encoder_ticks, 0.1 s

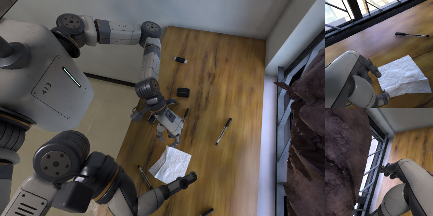R joints 102 54 -73 118 -129 97 -14, 531 -202 390, 86 36 -37, 21 -90 -38, 96, tips 15 -12 123, 21 106 124, 4 106 125, -13 107 122, -28 104 102. L joints 63 36 -76 117 41 -66 80, 431 -25 101, -8 -38 -92, -99 15 2, 20, tips 15 -23 124, 15 -72 126, 6 -44 74, -10 -40 66, -21 -39 60. Torso joints 592. Camera 497 -174 730, -17 40 -90, 96 28 -6
3209,2662,1222,3389,584,3154,1892,96,15,-12,123,21,106,124,4,106,125,-13,107,122,-28,104,102,2761,2455,1184,3375,2515,1301,2963,20,15,-23,124,15,-72,126,6,-44,74,-10,-40,66,-21,-39,60,592

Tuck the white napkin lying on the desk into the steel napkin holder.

3209,2663,1222,3389,584,3153,1892,96,15,-12,123,21,106,124,4,106,125,-13,107,122,-28,104,102,2714,2380,1158,3307,2420,1301,3013,20,15,-22,124,15,-73,126,6,-44,74,-10,-41,65,-21,-39,59,592
